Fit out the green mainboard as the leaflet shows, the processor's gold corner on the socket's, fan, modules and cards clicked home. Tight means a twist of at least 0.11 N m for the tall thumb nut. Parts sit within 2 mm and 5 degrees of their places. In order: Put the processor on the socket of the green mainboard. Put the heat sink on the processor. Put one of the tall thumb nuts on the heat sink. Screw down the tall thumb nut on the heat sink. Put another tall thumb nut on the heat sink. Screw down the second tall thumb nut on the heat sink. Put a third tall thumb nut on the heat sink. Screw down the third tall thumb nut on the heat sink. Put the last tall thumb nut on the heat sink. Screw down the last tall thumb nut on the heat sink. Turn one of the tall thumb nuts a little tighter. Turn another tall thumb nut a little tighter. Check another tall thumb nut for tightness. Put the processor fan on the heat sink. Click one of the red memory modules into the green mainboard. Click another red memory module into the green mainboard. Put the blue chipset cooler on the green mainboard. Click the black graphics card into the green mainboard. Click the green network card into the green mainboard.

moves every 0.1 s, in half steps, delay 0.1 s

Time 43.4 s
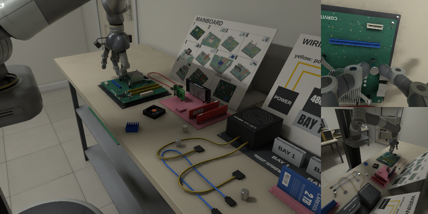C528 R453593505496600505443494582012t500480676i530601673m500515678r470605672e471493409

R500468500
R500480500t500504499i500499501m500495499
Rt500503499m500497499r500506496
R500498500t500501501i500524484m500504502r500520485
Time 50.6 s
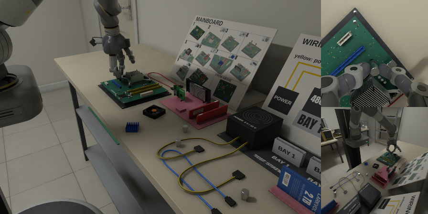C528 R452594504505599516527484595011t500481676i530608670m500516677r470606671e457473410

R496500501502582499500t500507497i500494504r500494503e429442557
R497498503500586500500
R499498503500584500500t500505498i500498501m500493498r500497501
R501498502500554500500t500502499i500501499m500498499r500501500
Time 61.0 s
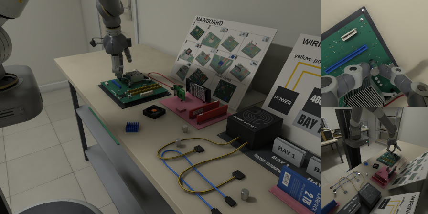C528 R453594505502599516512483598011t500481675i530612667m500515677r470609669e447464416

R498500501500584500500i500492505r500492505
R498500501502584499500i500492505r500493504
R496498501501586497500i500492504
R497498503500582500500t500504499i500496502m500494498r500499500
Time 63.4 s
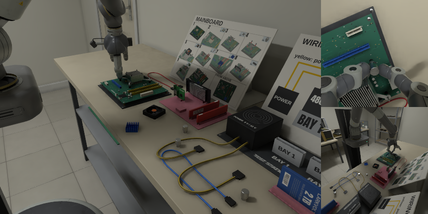C528 R453594505499599517496483598011t500481675i530614665m500515677r470616664e449466414

R496498501500582500500i500492505r500492505
R496500501500584500500i500492505r500492505
R496500501499584498500i500492505r500492505
R497498503499586498500i500492505r500492505
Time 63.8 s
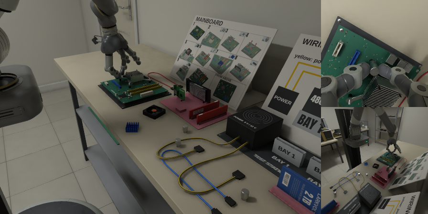C528 R452594504510599514557483581011t500481675i530605671m500515677r470606671e436458424

R499500503500580500500t500504499i500496502m500494498r500495503
R499500503500552500500t500501499i500502499m500498499r500501499
R499500503500514500500t500499500i500505497m500501500r500505497
R500500500500466500500t500498500m500502500e515504484
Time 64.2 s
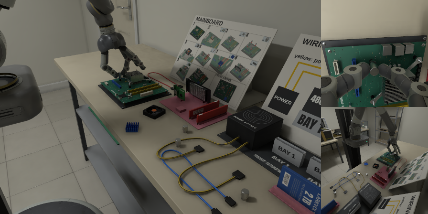C528 R452594505515599507588483545012t500480675i530601674m500516677r470601674e428455431

R501500497500428500500t500497500m500503500
R503500497500416500500t500498500
R502500499500416500500e546516458
R502500499500416500500i500510493m500502500r500509494
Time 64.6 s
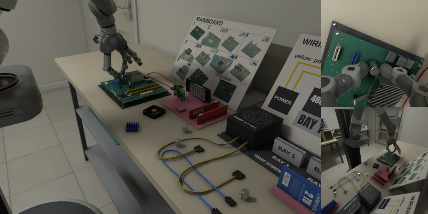C528 R452593505510599514553483583018t500477675i530604672m500519677r470605671e433457426

R504500499501416502500t500499500i500515490m500503500r500513491
R502500499501418502500i500516489r500514490e565540457
R502502499500420500500t500504501i500513490m500497501r500513490
R504502501500420500500t500504501m500497501
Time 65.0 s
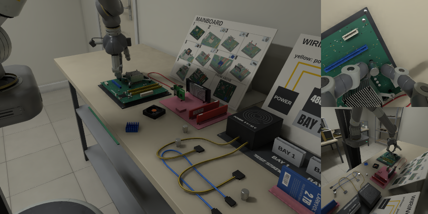C528 R452593505499599517492483598021t500477675i530620661m500521677r470618662e445463416

R501500502500420500500m500496500e551548477
R503500501500438500500t500501500m500499500
R502500499500468500500t500503498i500499501m500495498r500499500
R498500501500508500500t500506497i500494505m500491496r500496504
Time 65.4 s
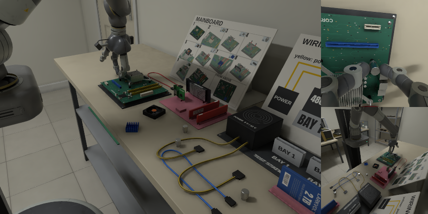C528 R453594505491599515444483581015t500480676i530624657m500518678r470623658e456472411

R497500499498550501500i500491508m500491496r500492507
R497500499500574500500t500506498i500491507m500491497r500492506
R496500499500582500500i500492506r500492506e442450529
R496498499500582500500i500492506r500493505e431450540
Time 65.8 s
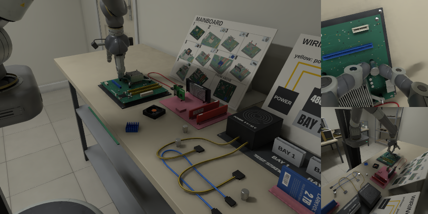C528 R453594504497599517481483597011t500481675i530616665m500516677r470614666e451468413

R496498501500580500500i500492505r500493505
R498498501500582500500t500506498i500492505
R498500501500584500500
R496498501500584500500i500494503r500499500
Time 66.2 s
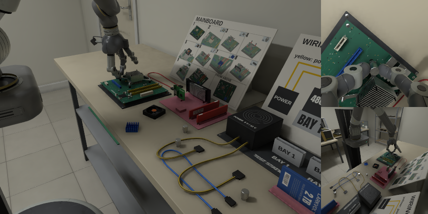C528 R453594504507599515543484589011t500481675i530606671m500515677r470607671e437459422

R497498503499584498500i500494503r500501499
R499500503499580498500t500505499i500497502m500494498r500501499
R499498503502552499500t500502499i500502499m500498499r500501500
R499498503502516499500t500499500i500504498m500501500
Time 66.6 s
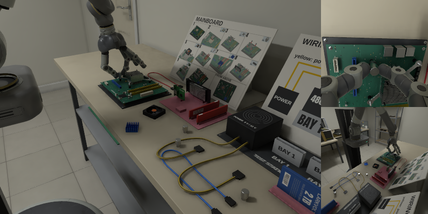C528 R452594505515599508586483548012t500481676i530601674m500516677r470607671e427455431

R500500500499468498500t500498500m500502500r500499501e516502486
R500500500499428498500t500497500m500503500
R503500497500414500500
R503500497501414502500
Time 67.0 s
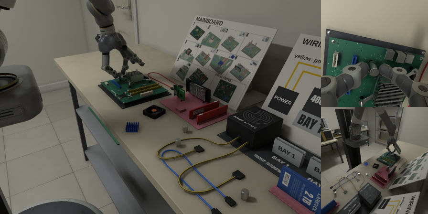C528 R452593505512598512566483573017t500478676i530605672m500518677r470607671e429455428

R504502499501416502500i500508495m500502500r500507495
R504502499500416500500t500499500i500514491m500502500r500511492
R502500499500416500500i500514490r500509494e565540457
R502500499498416501500t500505500i500514489m500496500r500514488
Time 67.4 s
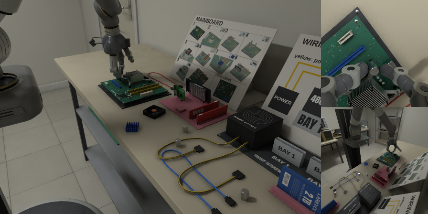C528 R452594505502598517507483598020t500477676i530614666m500520678r470613667e440460420

R504500501498416501500t500505500m500496500
R501500502500418500500e553546477
R501500502501442502500t500501500m500499500
R502502499501474502500t500503498i500499501m500496498r500499501
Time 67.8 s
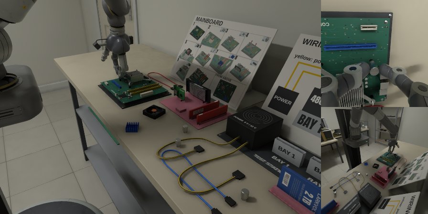C528 R452593505491599515448483584014t500480676i530624657m500517678r470624657e453470412

R500502500500518500500t500506498i500494505m500491497r500494505
R498500501499560498500i500491508r500493506
R496500499500580500500t500506498i500491507r500492506
R496500499500584500500i500492506m500492497r500492506e431448538
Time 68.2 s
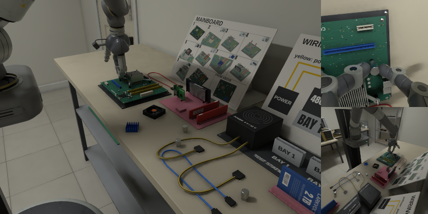C528 R453594505495599516469483594012t500481676i530618663m500516677r470619662e452468413

R497500499500584500500i500492506r500492506
R496498501500584500500i500492505r500492505
R498498501500584500500i500492505r500492505
R496500501500584500500r500492505
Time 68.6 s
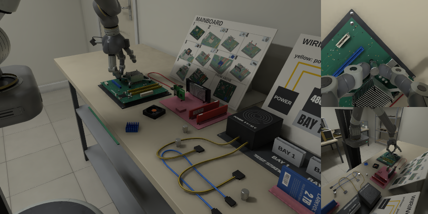C528 R453594504506599516533483593011t500481675i530608670m500516677r470609668e438459421

R497500503500586500500i500494504r500492505
R499498503499586498500i500494503r500492504
R499498503499570498500r500492504
R499500503502534499500
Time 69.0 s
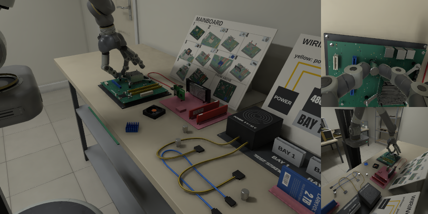C528 R452594505514599509583483553011t500481675i530601674m500516677r470600674e427455431

R501498502502508499500i500497501r500496502
Ri500496502
hold
Rt500503499i500499500m500496499
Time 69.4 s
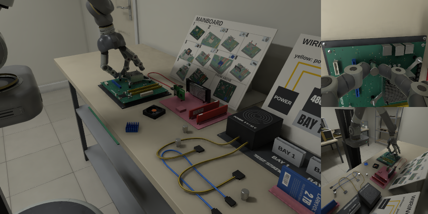C528 R452594505515599508587483545011t500481675i530597675m500515677r470595676e425455432

R500500500500502500500t500501500i500502499m500499500r500501500
R500500500500488500500t500499500m500501500
R500500500500450500500t500497500m500503500e524504479
R502500499500420500500t500497500
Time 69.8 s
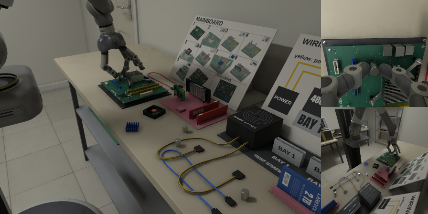C528 R452594505514599509583483553014t500480676i530598675m500517678r470596676e425455432

R503500497500414500500
R501502497500416500500
R502502499500416500500i500510494m500502500r500510494e557524458
R504500501500416500500t500499500i500516490m500502500r500517490
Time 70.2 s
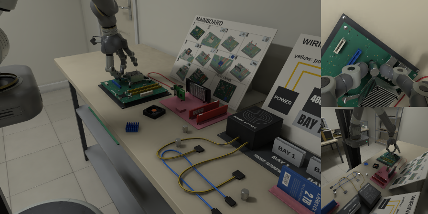C528 R452594505506599516532483593018t500477676i530599675m500519678r470596676e434457424

R504500499499416503500t500502500i500525483m500500501r500527482e565540457
R500500500499416503500t500505500m500496501
R503500501500416500500e559546470
R503500501500424500500t500501500m500498500
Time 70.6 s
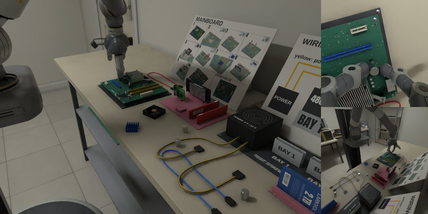C528 R452593505495599516468483593016t500479676i530623659m500518678r470623659e447465415

R503500501500454500500t500503499i500499500m500496498r500499500
R500502500500492500500t500505498i500495504m500492496r500495504
R497500499500536500500i500492506m500491496r500492506
R497500499500570500500t500507498i500492506m500490497r500492506
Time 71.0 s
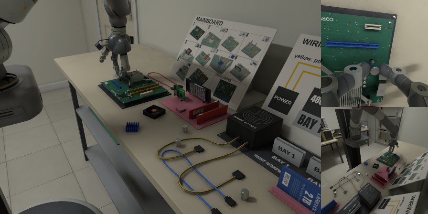C528 R453594505491599515448483584012t500481676i530621660m500516677r470621660e454470413

R496500499500584500500i500492506m500491497r500492506e436450534
R496500499500586500500i500492505r500492505
R496500501500584500500i500492505r500492505
R498500501500582500500i500492505r500492505
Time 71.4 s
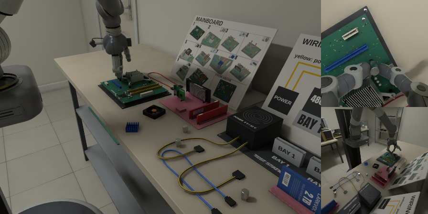C528 R453594504502599517509483598011t500481676i530611667m500515678r470611667e442461419

R496500501500584500500i500492505r500492505
R496500501500584500500i500492505r500492505
R497500503500586500500i500492504r500492504
R497498503499584498500t500506498i500494503m500493497r500493503
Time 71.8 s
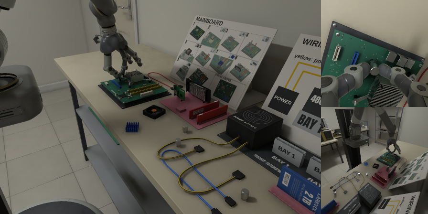C528 R452594504511599512567484572011t500481676i530602672m500516678r470602673e430455427

R499498503499558498500t500502499i500500499m500497499r500500499
R499500503502522499500t500499500i500505498m500501500r500505497
R501500502502476499500t500498500m500502500r500506497
R502500499500434500500t500497500m500503500
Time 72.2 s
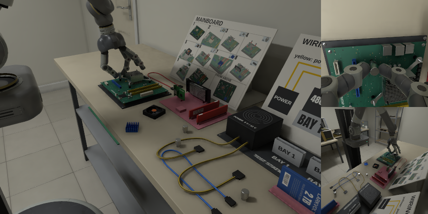C528 R452594505515599508586483548013t500480676i530602672m500517678r470601672e424454433

R501500497500416500500t500497500m500503500
R503500497500414500500t500497500m500503500e547512460
R502500499500416500500t500498500i500506496r500506497
R502502499500418500500i500513491m500502500r500513492
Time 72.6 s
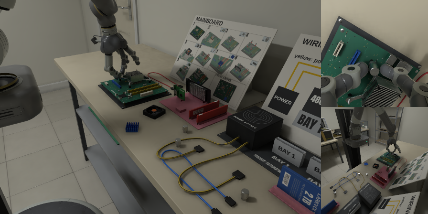C528 R452593505508599515541483590020t500477676i530604672m500520678r470603671e431456426

R502502499500416500500i500515489r500516489e562532459
R502500499501416502500t500506500i500516488m500496500r500516488e575546454
R504500501501416502500e574552458
R504500501500416500500
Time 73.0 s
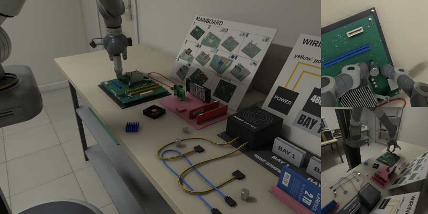C528 R452593505497598517478483596018t500478676i530621660m500520678r470621660e445463417

R503500501500436500500t500501500m500499500
R501500502498468501500t500503498i500497502m500496498r500498502
R498500501498508501500t500506497i500493506m500491496r500493506
R497502499500552500500i500493506e475478507
